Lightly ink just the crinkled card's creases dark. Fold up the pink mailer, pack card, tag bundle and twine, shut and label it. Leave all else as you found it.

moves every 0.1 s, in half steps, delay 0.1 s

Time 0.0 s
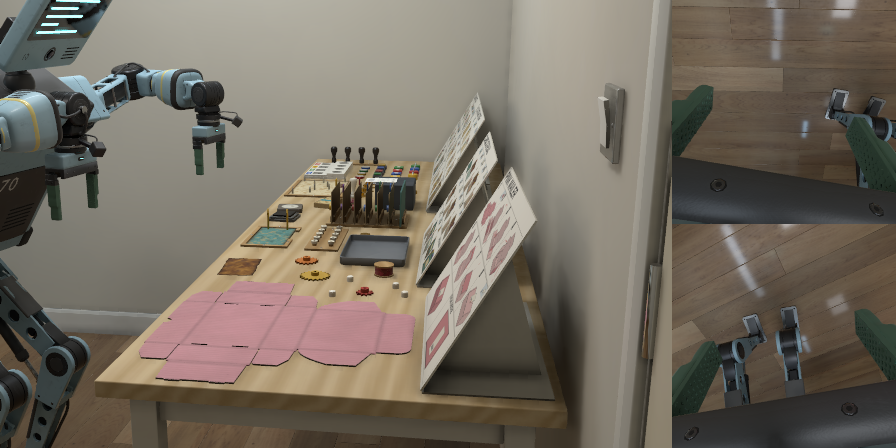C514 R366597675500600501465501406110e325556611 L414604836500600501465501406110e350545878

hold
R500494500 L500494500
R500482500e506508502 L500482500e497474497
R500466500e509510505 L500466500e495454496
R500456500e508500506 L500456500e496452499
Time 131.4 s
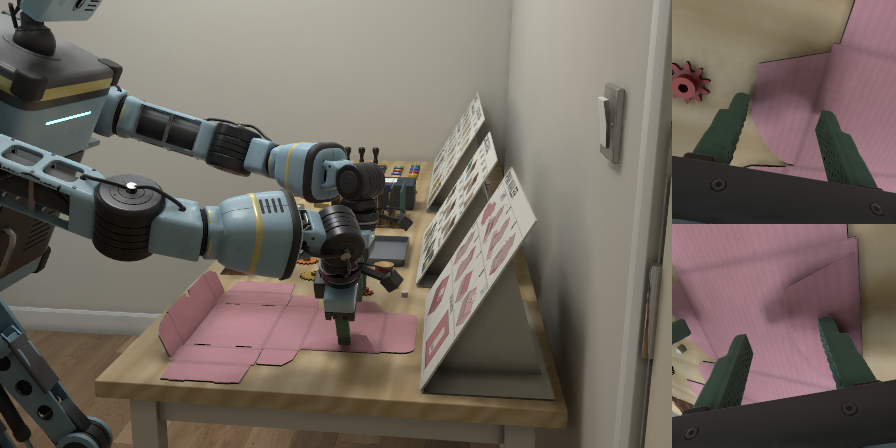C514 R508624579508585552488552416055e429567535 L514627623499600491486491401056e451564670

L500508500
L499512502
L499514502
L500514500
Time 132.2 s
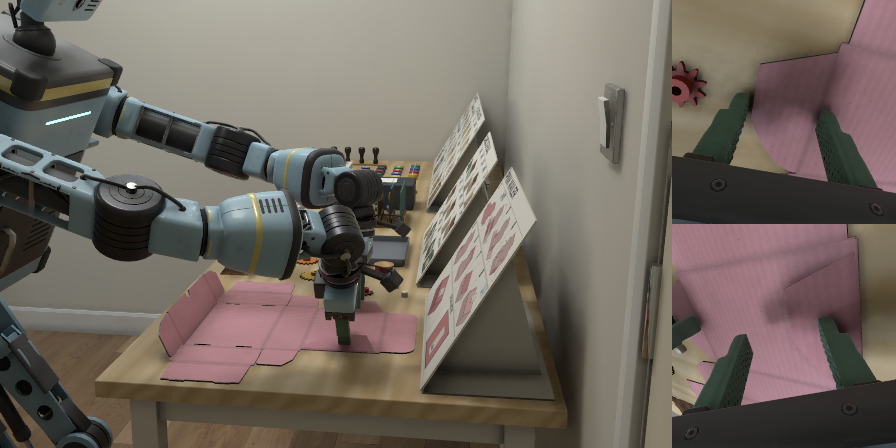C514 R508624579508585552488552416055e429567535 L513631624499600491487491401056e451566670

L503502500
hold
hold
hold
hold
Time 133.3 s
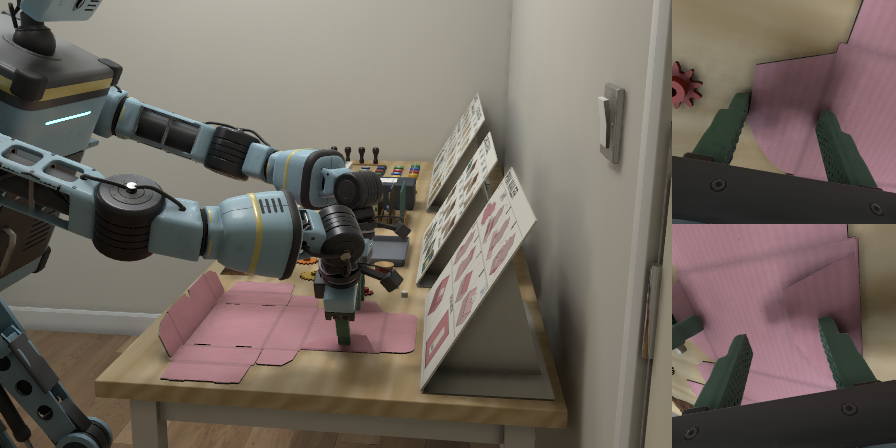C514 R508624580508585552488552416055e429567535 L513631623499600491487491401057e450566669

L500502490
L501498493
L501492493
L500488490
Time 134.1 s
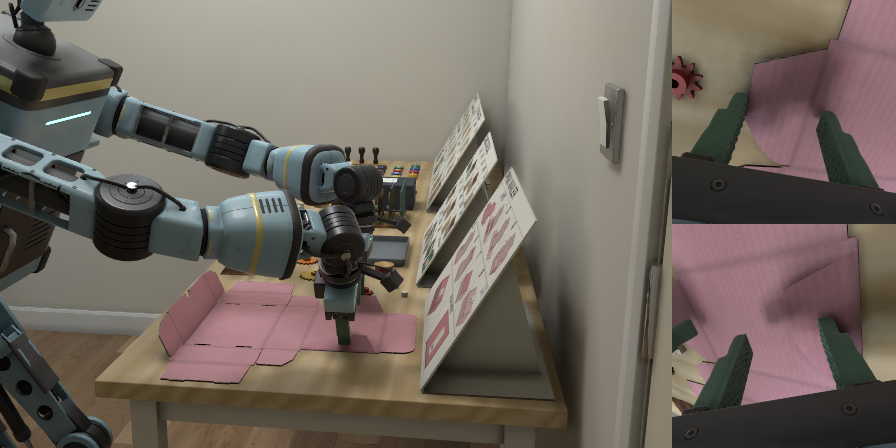C514 R508624580507585552488552415055e429567535 L513627622499600492487492401058e451565669

L501492496
L502504507
L502516510
L504524511
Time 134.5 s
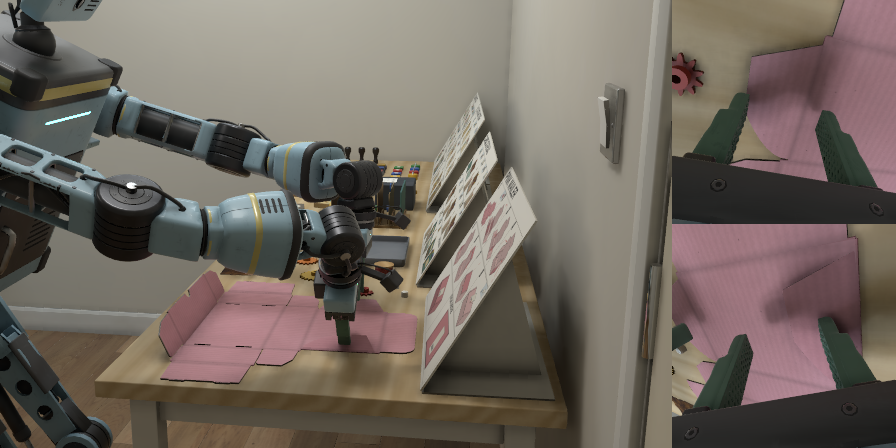C514 R508624579508585552488552416055e429567535 L513626622499600491487491401056e451564670

L505524504
L504520498
L501512493494500501500
L500504490490498502500
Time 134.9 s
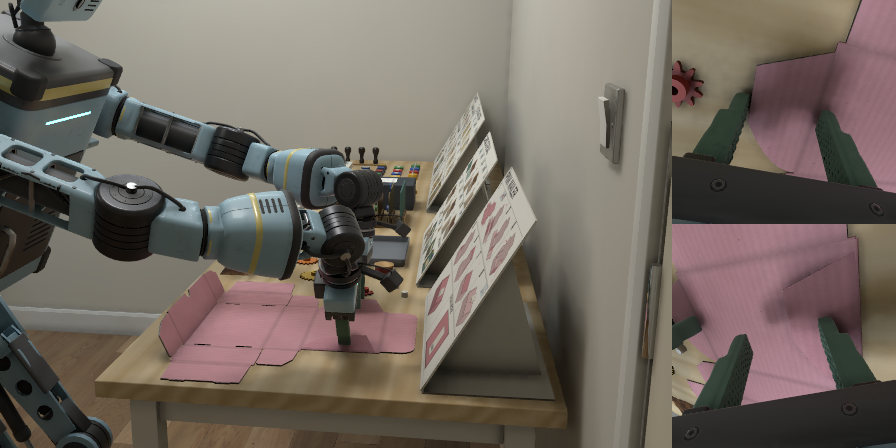C514 R508624579508585552488552416055e429567535 L513630623499600491487491401056e450566670

L502502491492500501500
L501502493
L501502493
L501502493499500502500
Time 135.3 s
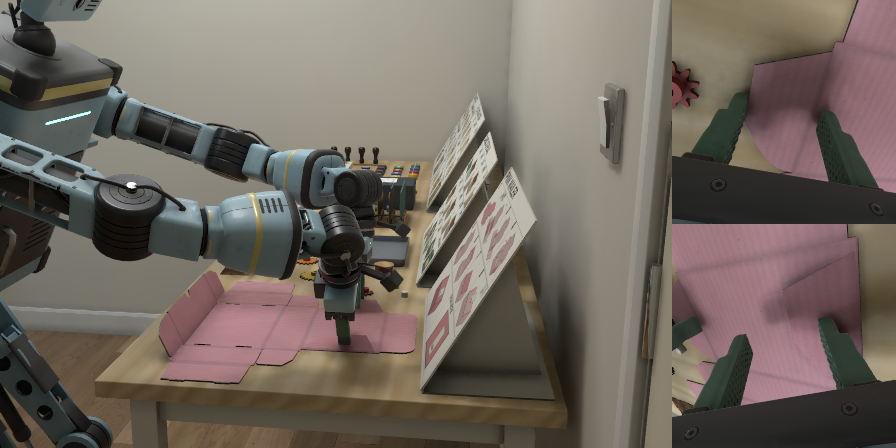C514 R508624580508585552488552415055e429567535 L513630623499599487487487402058e450567671

hold
hold
L500492490485500503500
L499482489471500505500
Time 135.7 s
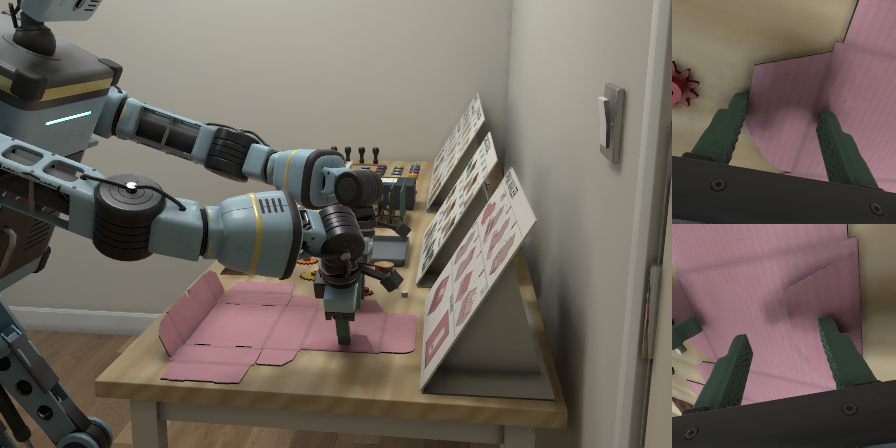C514 R508624580508585552488552415055e429567535 L513630623498599486488486402058e450567671

L498470483459502506500
L497462475454502506500
L495460458459500506500
L492468440471500505500
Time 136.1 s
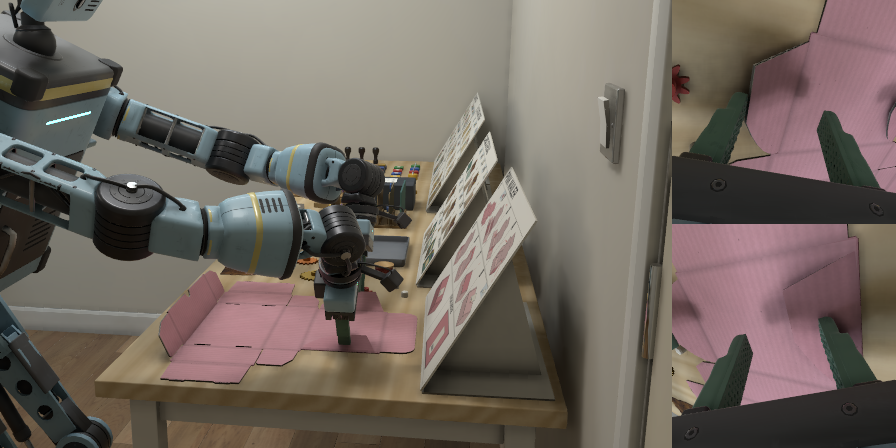C514 R508624580508586551488552415056e429567535 L513623621495591459489459409058e450569680

L491482434485502503500
R499520504 L493496438492502501500e502494466
L494514444494500501500e499498466
L495530455494500501500
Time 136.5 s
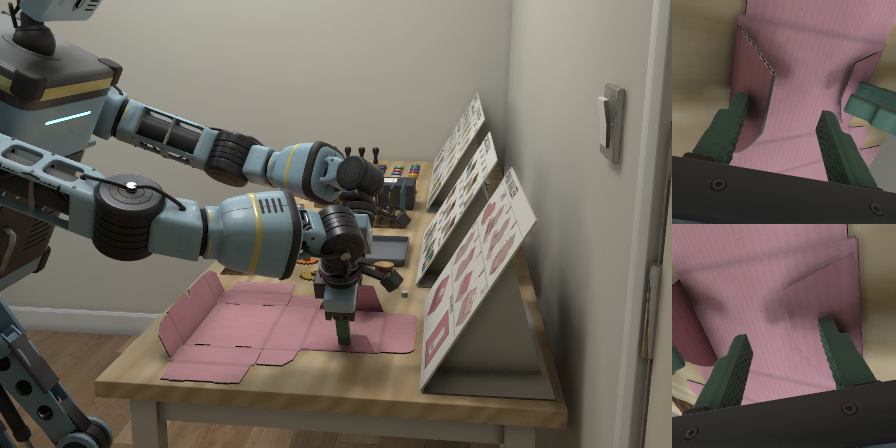C514 R508624579508585552488552416055e429567535 L511620608494586450489450414057e449570676

L497534469496500502500
L500530484496500502500
L501518493
hold
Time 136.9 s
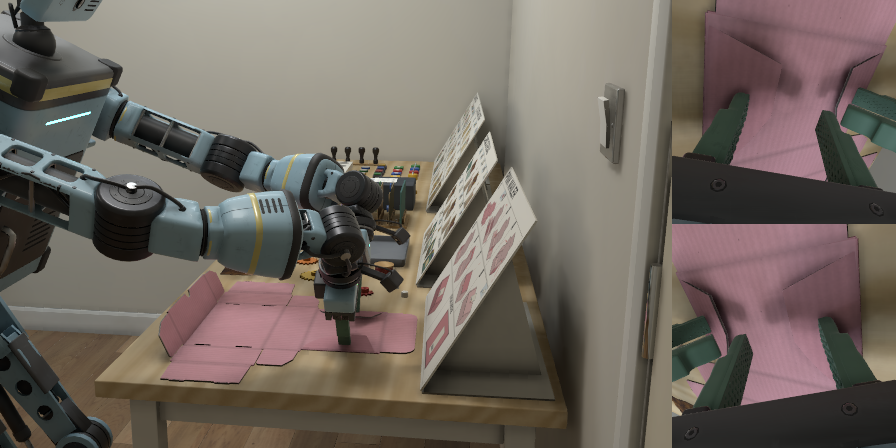C514 R508624579508585552488552416055e429567535 L510625603494585448489447416056e449571670

hold
R498496496496498502500
R495472483487498503500
R496452466483498502500
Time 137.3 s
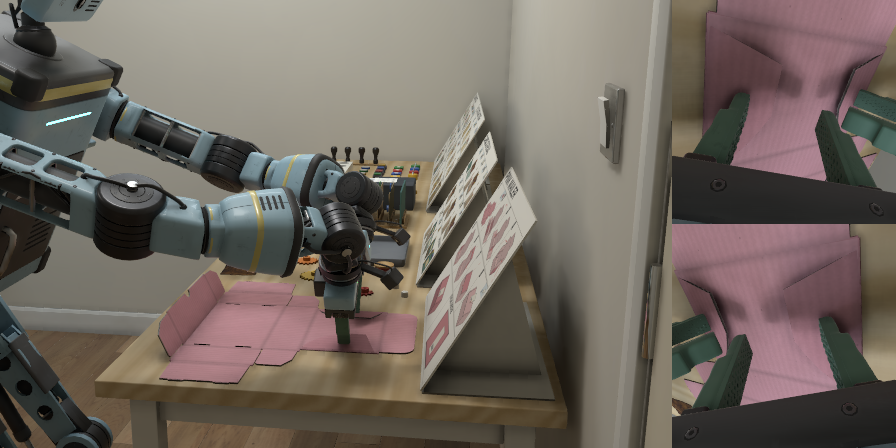C514 R507622579506587549488549414056e429566534 L511625603493585448489447416056e449571670

R492444455479498501500
R479442460469492501500
R461446469463484498500
R441464478471472492500e482472439
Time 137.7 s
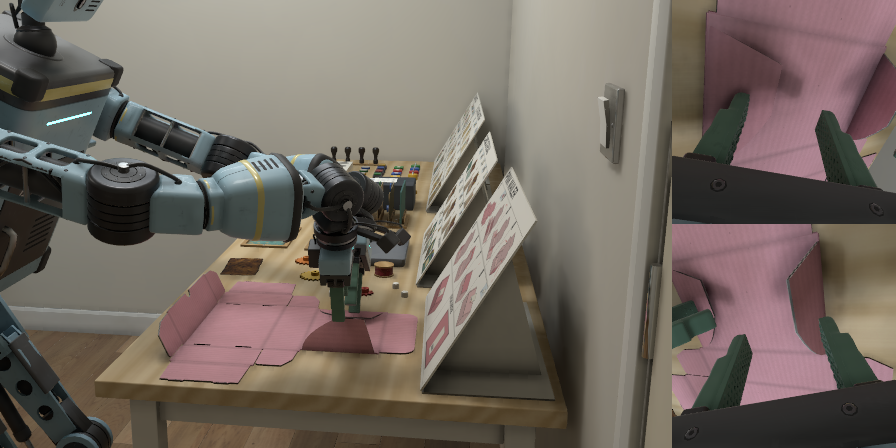C514 R502609570504596527495527404056e429557524 L511625603493585448489447416056e449571670

R424484483480464489500e468490425
R410494484486458489500e459498421
R402496485486452489500e455498422
R399494485484450487500e454494430
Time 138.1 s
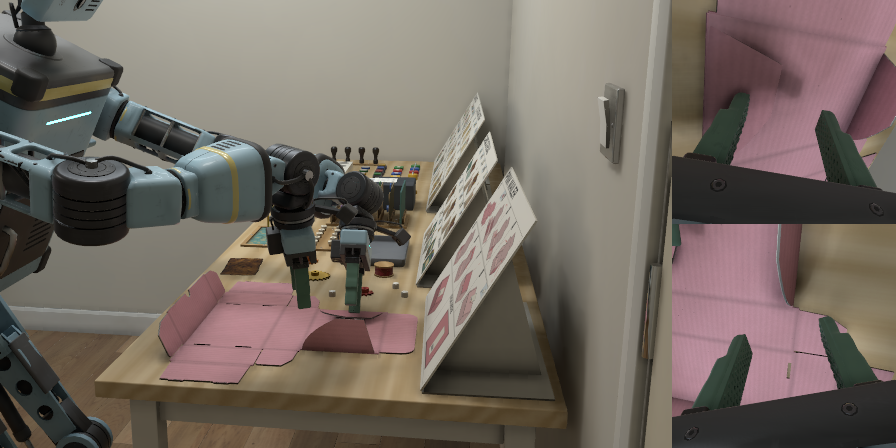C514 R483606566508598516526513404056e421555508 L511625603493585448489447416056e449571670

R398494487486450486500e453492437
R403494496484448485500e462490451
R410498513481448485500e477492471
R420502536477444484500e498494496
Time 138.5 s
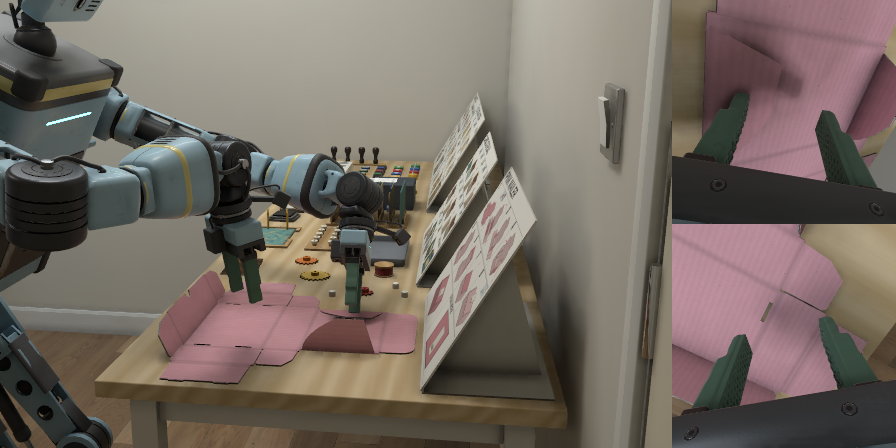C514 R464605565515599508557498418056e414554498 L511625603493585448489447416056e449571670

R429502556474440482500
R435504571472438477500
R439506579472440477500
R446510577474442479500
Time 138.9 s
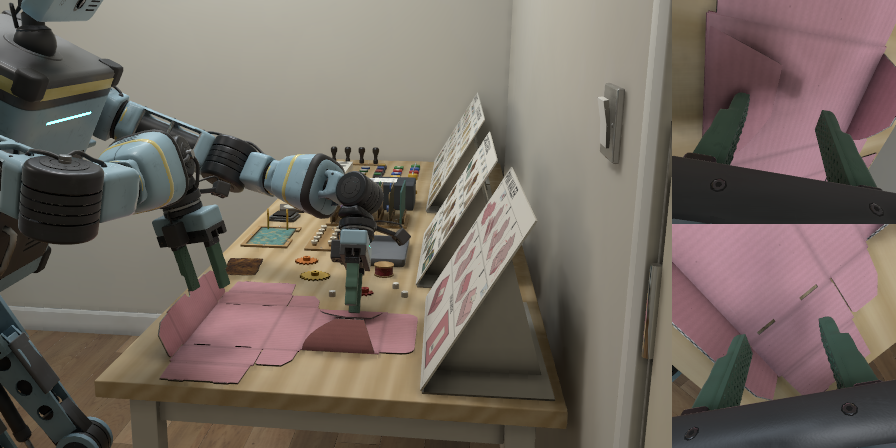C514 R448606577530596498584473453056e417553502 L511625603493585448489447416056e449571670

R454516570475446480500
R471532549481462482500e532510559
R498552522491484485500e512522533
R527546501e499518504
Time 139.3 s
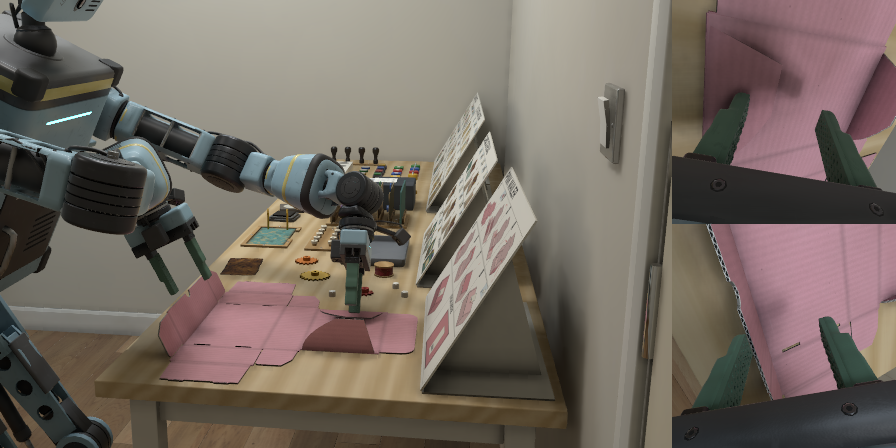C514 R440611590545589495589455489056e426554517 L511625603493585448489447416056e449571670

R550522492
R568522488502502504500
R571530488501502508500 L498510499
R563538489501502508500
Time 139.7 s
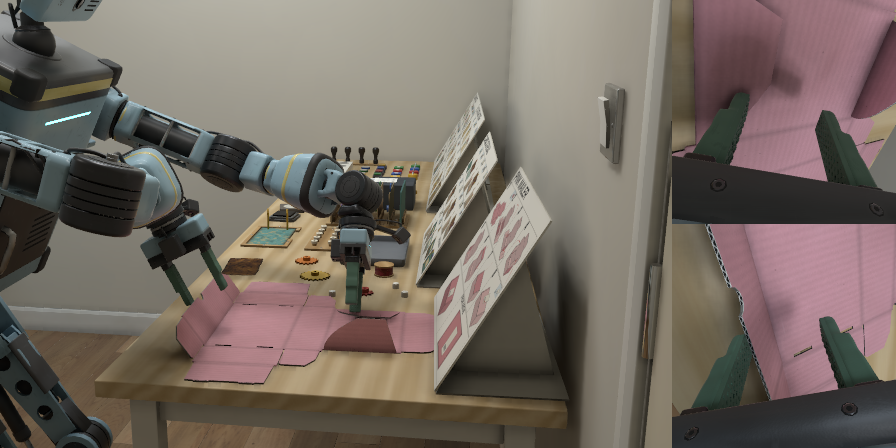C514 R448615589542590495590457489057e426555516 L511625603495585448488447416056e449571670

R552542490502502507500
R553542489502504501500
R508506499499500502500 L508508499499500502500
R510504500500500497500
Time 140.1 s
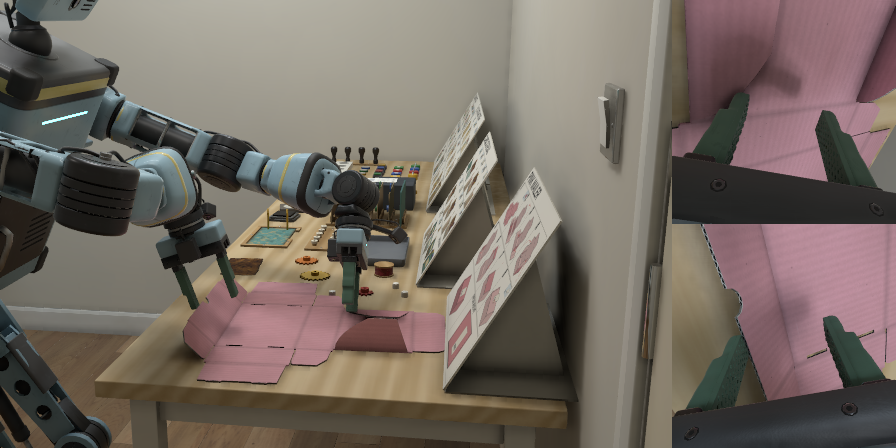C514 R450616589531595497595469490059e425555516 L509625603494585448488447416056e448571670

R510510500501500496505 L510506500500500500500
hold
hold
R500500500500500497495 L502506501
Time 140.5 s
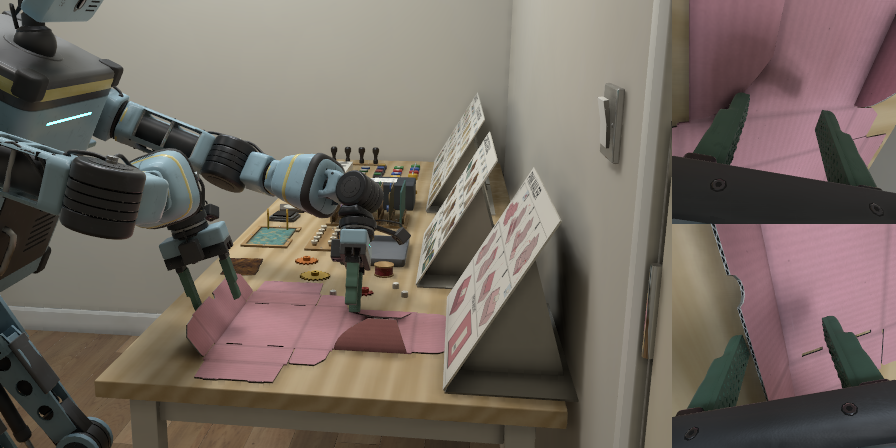C514 R452617589532595496594468490061e426555516 L511625603494585448489448416056e449571670

R487500500 L490506502
R472500500 L476508501
R466500501 L468508502
R465500502 L465508502
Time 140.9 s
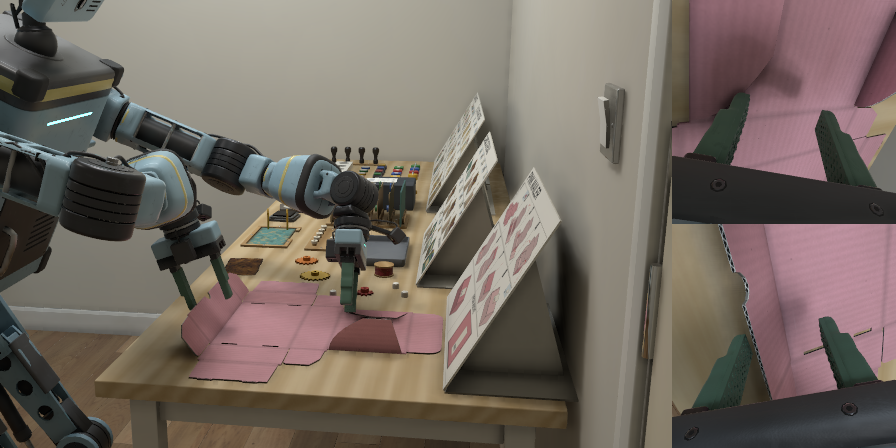C514 R448617589533594496594467490056e426556516 L508625602494585448488447416056e448573674

R466500501502500501500 L466508504
R466502501e498500499 L466508504
R465502502 L465508502
R468500502 L468510502
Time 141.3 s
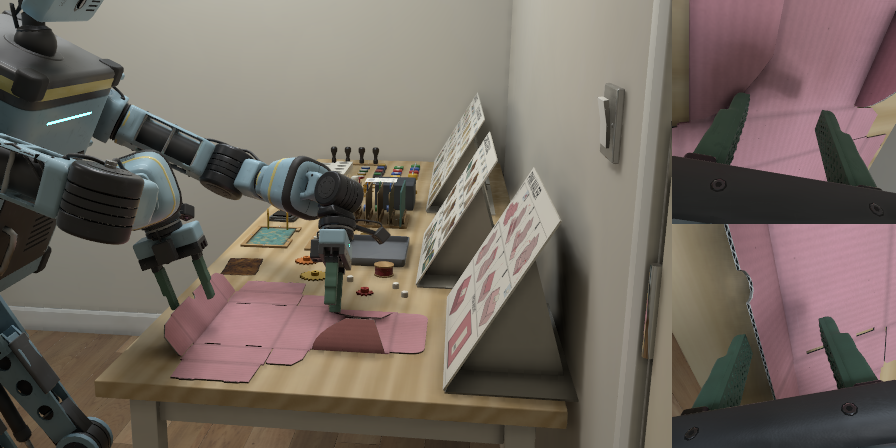C514 R440617590532595497594467490056e425557515 L501625603495585448488448416056e446577681

R479502501 L478508502
hold
hold
hold
hold
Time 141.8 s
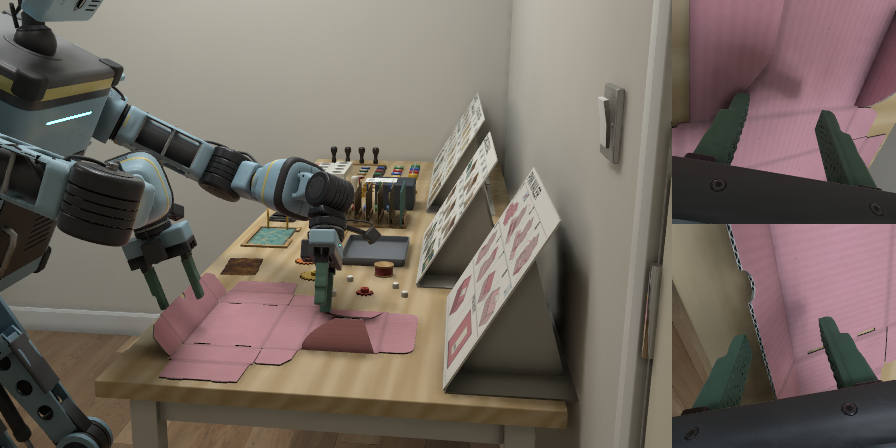C514 R436617590532595497594468490056e425557516 L497625603495585448488447416055e445579684

R500500500
R497498500
hold
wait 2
R512500507497506485500
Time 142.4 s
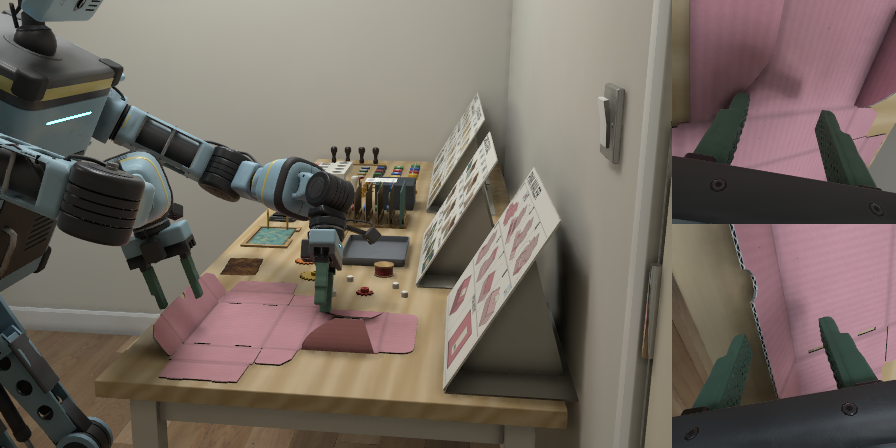C514 R436617590532595497594468490056e425557516 L497625603495585448488447416055e445579684

R523498513497510472500
R532492508498508478500
R541486497499504489500 L499508502
R550488492
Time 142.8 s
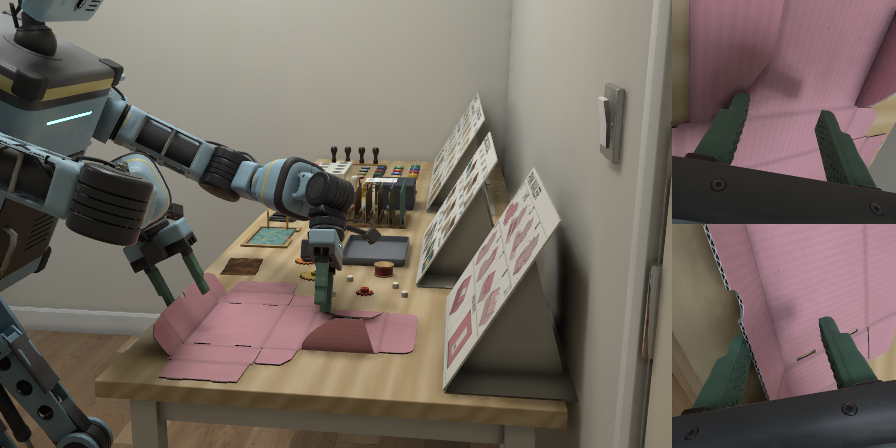C514 R440616592545589493588455486056e427558520 L497625603495585448488447416055e445579684

R554498490500500503500
R553510491501500508500e499488489
R547522492500500510500e499494492
R536526493500500510500
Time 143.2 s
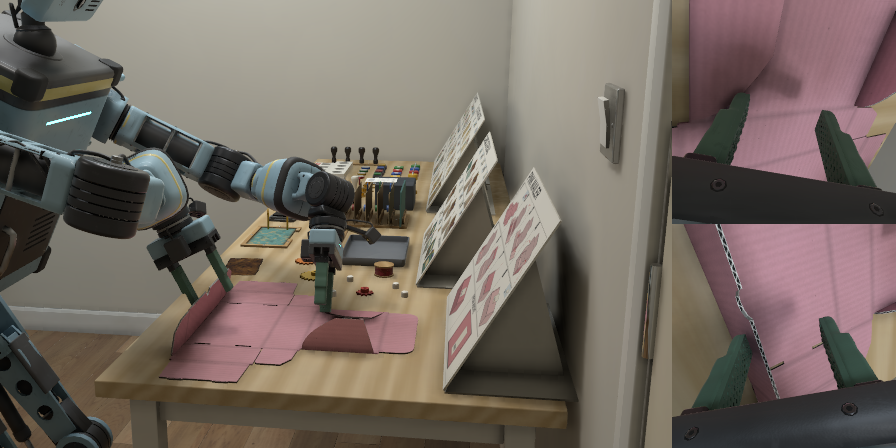C514 R452616590542590493589457486057e427555518 L497625603495585448488447416055e445579684

R525526494501500508500
R514518496
R507510498502500501500
R504508498500500500500
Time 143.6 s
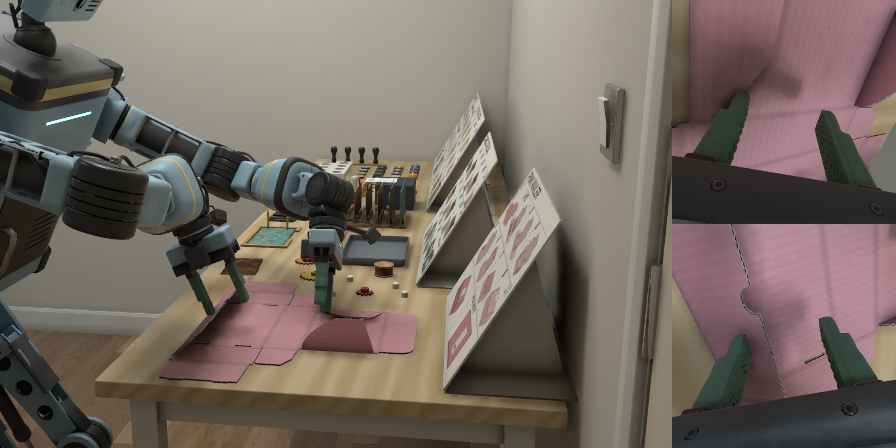C514 R456619589537593494592462485056e426556517 L497625603495585448488447416055e445579684

R504508498
hold
hold
hold
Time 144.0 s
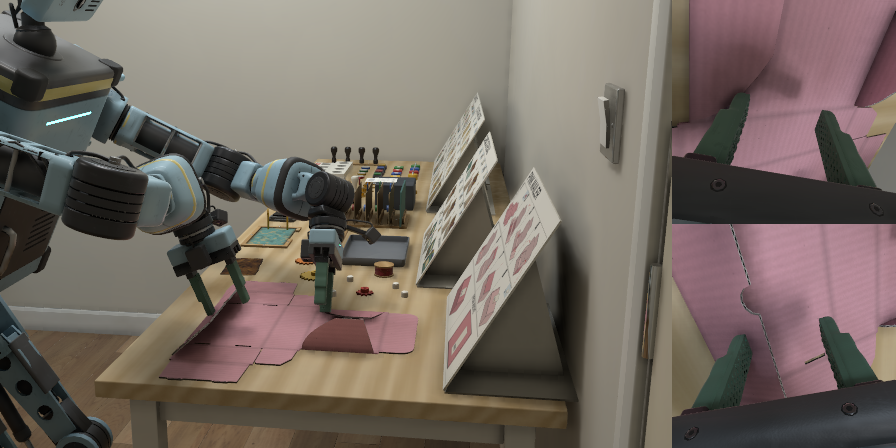C514 R456619589536593494592463485056e426556517 L497625603495585448488447416055e445579684

hold
R504510498
R504514498
hold
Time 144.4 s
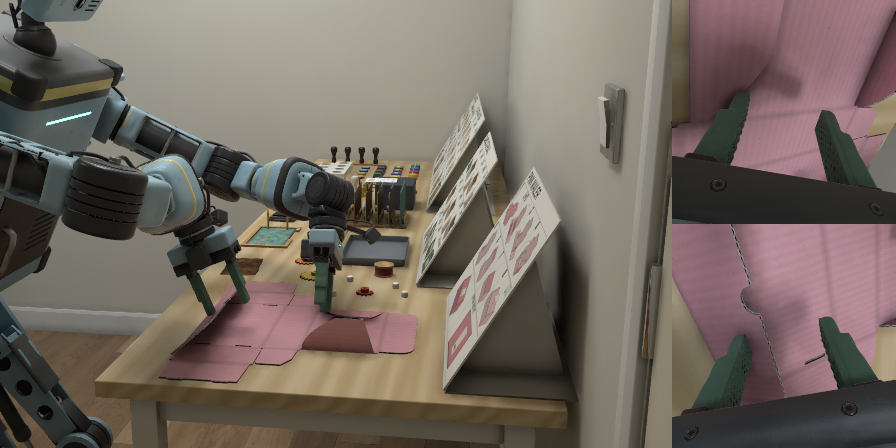C514 R456619589537593494592463485056e426556517 L497625603495585448488447416056e445579684

hold
hold
hold
R501514498
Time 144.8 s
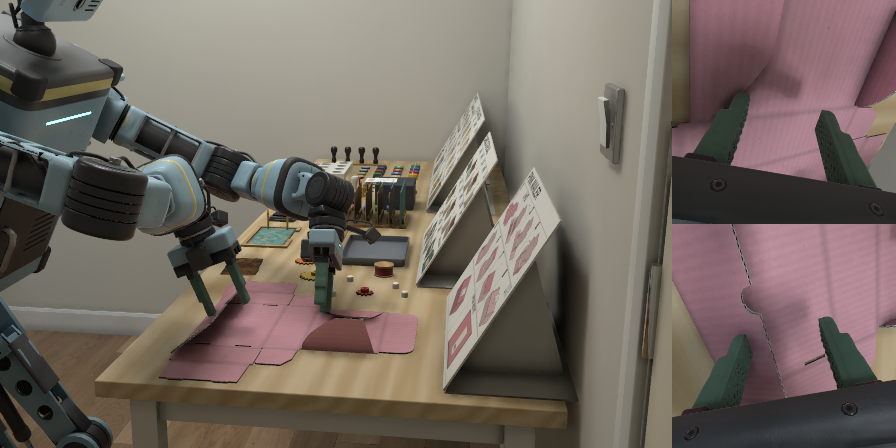C514 R456620589537593494592463485056e426556517 L497625603495585448488447416055e445579684

hold
hold
hold
hold
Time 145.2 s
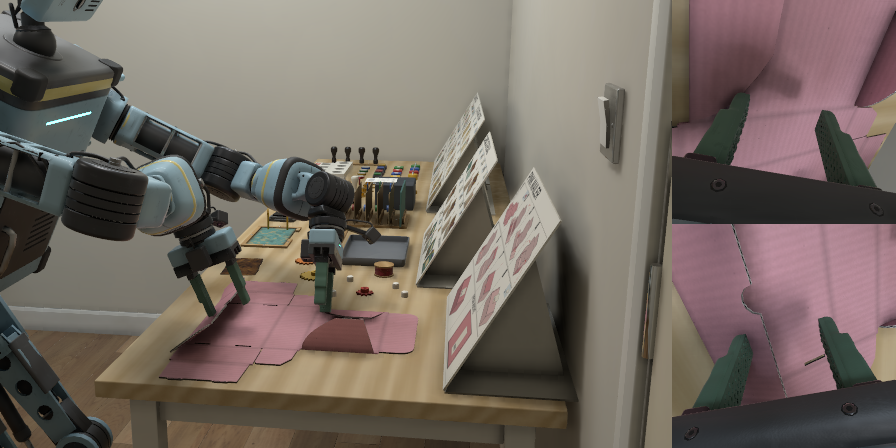C514 R457620589537593494592463485055e426556517 L497625603495585448488447416055e445579684

R501512498
hold
R501514498
hold
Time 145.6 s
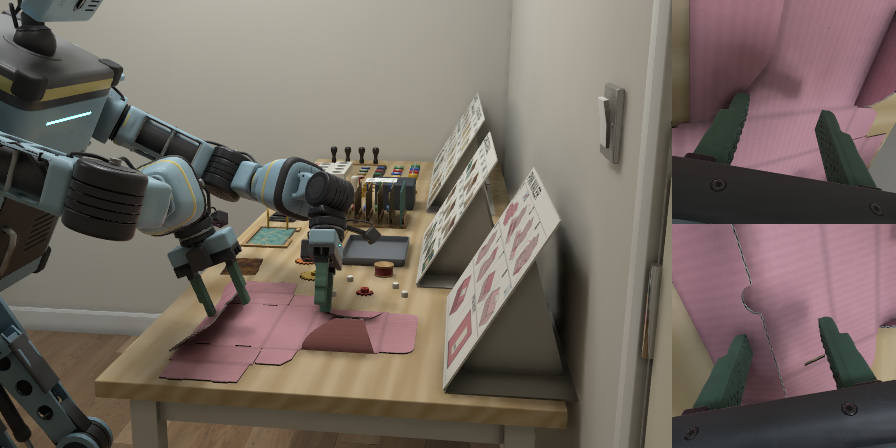C514 R457620589537593494592463485056e426556517 L497625603495585448488447416055e445579684

hold
hold
hold
hold
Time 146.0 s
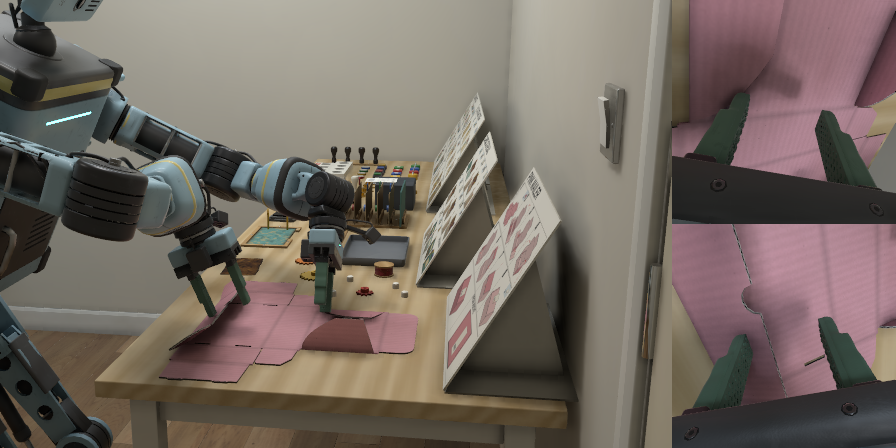C514 R457620589537593494592463485055e426556517 L497625603495585448488447416056e445579684

hold
hold
hold
R500514497
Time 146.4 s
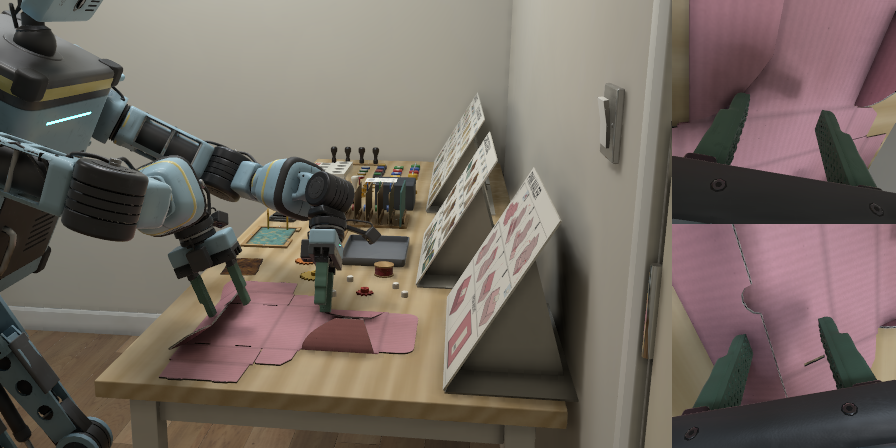C514 R457620589537593494592463485055e426557517 L497625603495585448488447416056e445579684

hold
L509508502
L530506501503500503500
R501514498 L554504500
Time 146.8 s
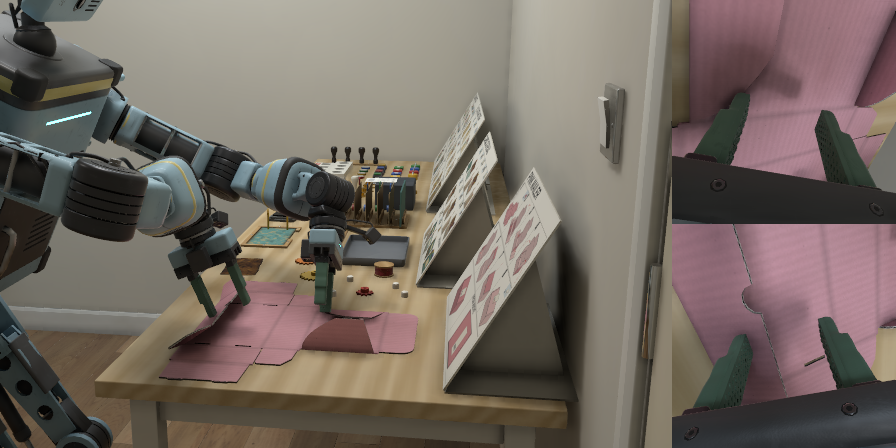C514 R457620589537593494592462485055e426557517 L497625603494585448488447416055e445579683

L561502500504498501500
R500510500 L553496507506500499500
R499508502 L538480520507500498500
R499506502 L525474533513500497500
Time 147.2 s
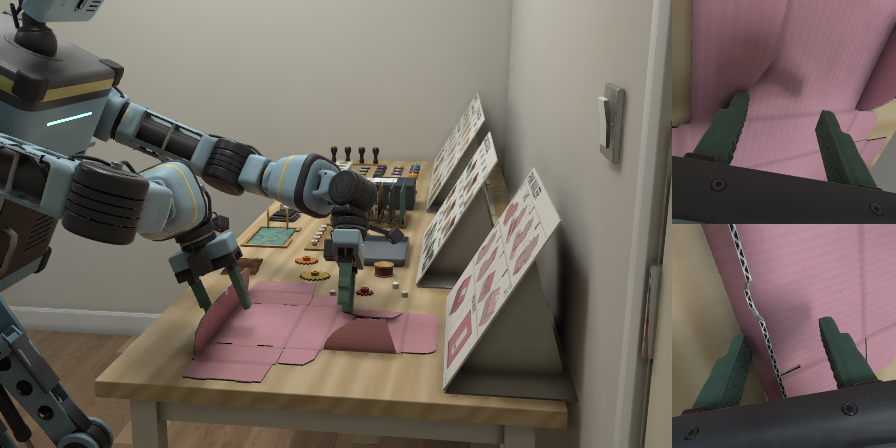C514 R457622589537593494592463485056e426558518 L509625603493587450488450414056e448572672

R499506502 L516486544522498495500
R499508502 L506506543532498495500
R500508500 L498524534543500494500
R500508500 L493538528549500493500
